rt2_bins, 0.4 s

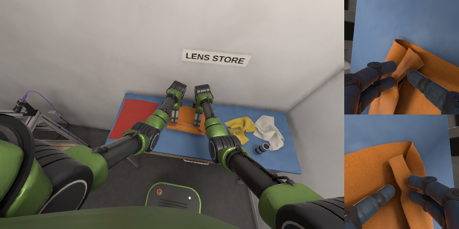R 550 -75 880, -61 0 -79, -78 16 60, 16, tips 0 -17 146, 12 16 146, -12 16 147. L 546 78 879, -62 -1 -79, 77 18 -61, 14, tips 0 16 145, 12 -15 146, -12 -15 146. Base. Camera 102 11 1710, 51 9 -86, 17 -99 0

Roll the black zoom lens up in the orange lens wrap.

0 130 128 128 128 128 128 207 128 126 128 128 129 128 128 129 128 130 128 128 128 128 128 207 128 129 128 128 127 128 128 127 128 128 128 128
